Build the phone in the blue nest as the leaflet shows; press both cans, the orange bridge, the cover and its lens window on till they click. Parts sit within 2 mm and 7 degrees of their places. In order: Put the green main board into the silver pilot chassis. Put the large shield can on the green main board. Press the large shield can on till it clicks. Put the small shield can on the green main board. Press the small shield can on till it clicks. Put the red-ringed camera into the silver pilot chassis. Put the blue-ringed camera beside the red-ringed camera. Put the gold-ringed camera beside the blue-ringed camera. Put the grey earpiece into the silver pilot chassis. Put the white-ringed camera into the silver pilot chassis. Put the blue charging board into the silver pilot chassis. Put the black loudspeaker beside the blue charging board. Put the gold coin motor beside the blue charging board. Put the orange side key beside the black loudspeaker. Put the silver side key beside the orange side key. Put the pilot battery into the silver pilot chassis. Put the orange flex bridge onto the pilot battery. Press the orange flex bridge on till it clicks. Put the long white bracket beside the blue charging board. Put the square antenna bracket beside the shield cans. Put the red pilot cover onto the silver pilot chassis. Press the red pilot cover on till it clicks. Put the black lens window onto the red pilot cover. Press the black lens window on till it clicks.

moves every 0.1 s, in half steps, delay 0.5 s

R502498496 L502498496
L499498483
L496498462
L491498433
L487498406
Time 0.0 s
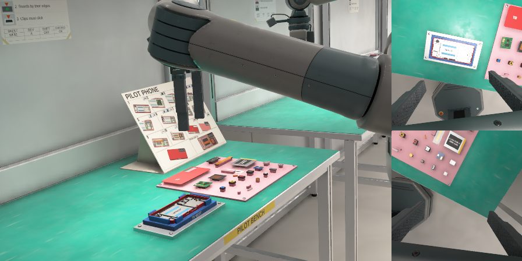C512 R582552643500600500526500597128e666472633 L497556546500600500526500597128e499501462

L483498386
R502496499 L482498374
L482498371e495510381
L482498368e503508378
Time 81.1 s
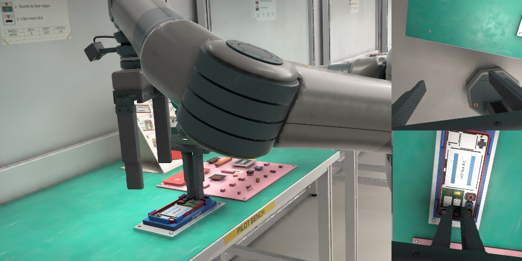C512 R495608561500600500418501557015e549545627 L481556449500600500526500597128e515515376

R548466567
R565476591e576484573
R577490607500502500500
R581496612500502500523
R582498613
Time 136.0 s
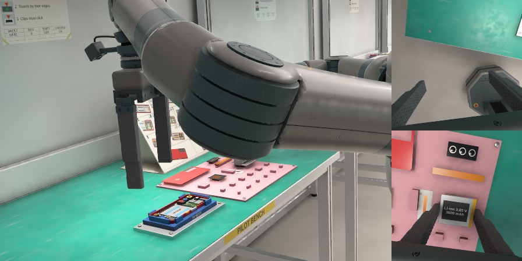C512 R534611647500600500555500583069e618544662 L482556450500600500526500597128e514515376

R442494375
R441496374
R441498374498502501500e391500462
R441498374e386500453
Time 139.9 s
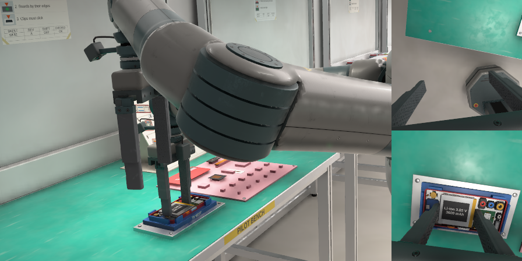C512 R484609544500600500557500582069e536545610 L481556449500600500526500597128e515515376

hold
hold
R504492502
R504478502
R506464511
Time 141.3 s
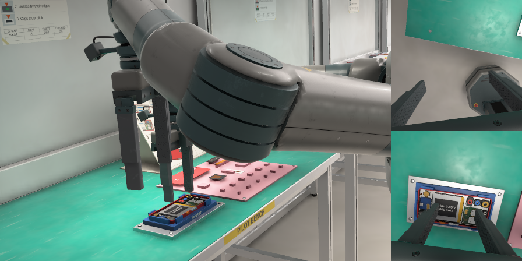C512 R486602551500600500557500582073e541542617 L481556449500600500526500597128e514515376

R542498627
R542500627e585496563
R542500627
R541498629
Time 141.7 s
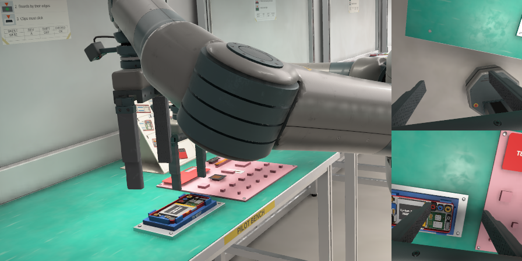C512 R492601572500600500557500582108e553541632 L481556449500600500526500597128e515515376

R541498629
R541498629
R542498627
R542498627
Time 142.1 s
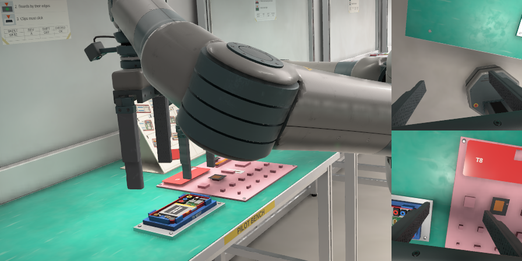C512 R499601594500600500557500582108e568542644 L481556450500600500526500597128e515515376

R542498627e571494528
R541498626
R540504621
R538516615
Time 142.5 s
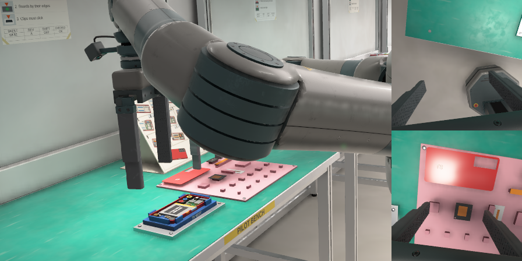C512 R506601616500600500557500582108e582541652 L482556450500600500526500597128e515515376

R531528593
R521538562
R512534531
hold
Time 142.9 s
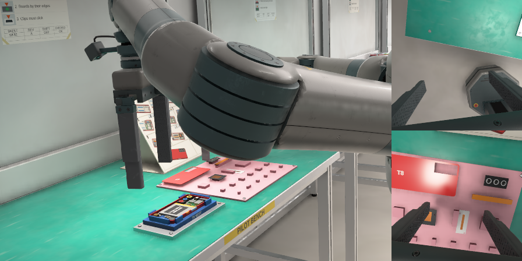C512 R512601635500600500557500582108e595541657 L482556450500600500526500597128e514515376

hold
hold
hold
hold
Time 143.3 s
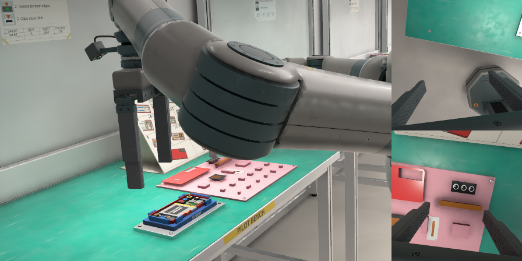C512 R518605654500600499557500582108e603543659 L482556450500600500526500597128e514515376

hold
R499498496
hold
hold
hold
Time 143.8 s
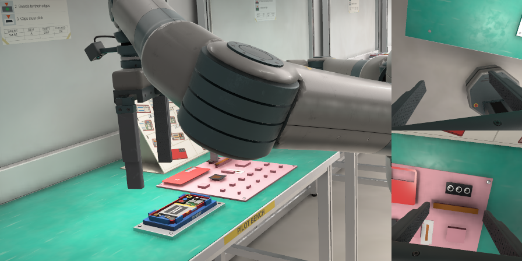C512 R518608655500600500557500582108e603544659 L482556450500600500526500597128e514515376

hold
R502510499
R502522499
R502524499
R502518499
hold
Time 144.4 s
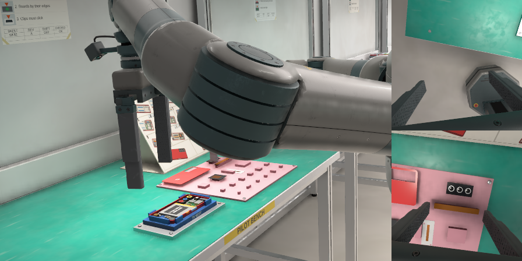C512 R518608655500600500557500582108e603544659 L482556450500600500526500597128e514515376

hold
hold
R502498499500500500487
hold
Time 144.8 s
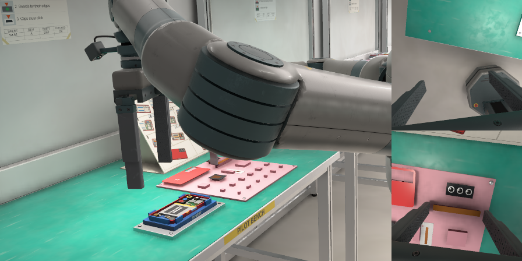C512 R518611655500600500557500582108e603545659 L482556450500600500526500597128e514515376

hold
R502498499500500500496
hold
hold
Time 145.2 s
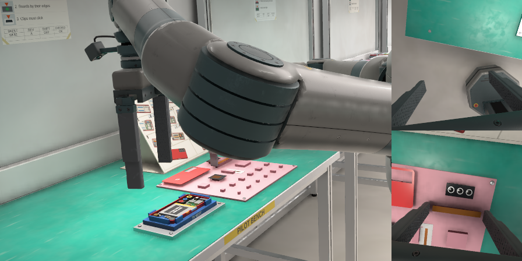C512 R518612655500600500557500582105e603545659 L482556450500600500526500597128e514515376

R502494499
R500480497
R498460491
R491442466
R482436435e469474494
R473448401
R466468379
